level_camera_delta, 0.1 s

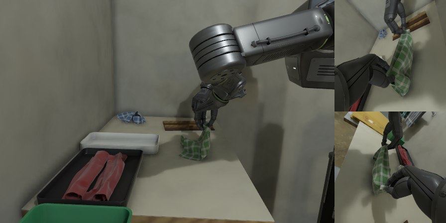R 162 261 1023, 0 100 0, -59 0 -81, 0, tips 13 38 102, 19 47 105, 4 47 105, -11 42 103, -24 44 92. L 151 260 841, 0 100 0, 65 0 -76, 0, tips 13 -38 102, 17 -49 105, 4 -48 104, -11 -45 103, -23 -46 92. Base. Camera 373, 1 24 97, 100 -2 0

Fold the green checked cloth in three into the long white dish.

R506506499500501500500t502512494i499490496m500496498r500500500l500500500 L506506499500501500500t501488494i500509497m500503499r500500500l500500500
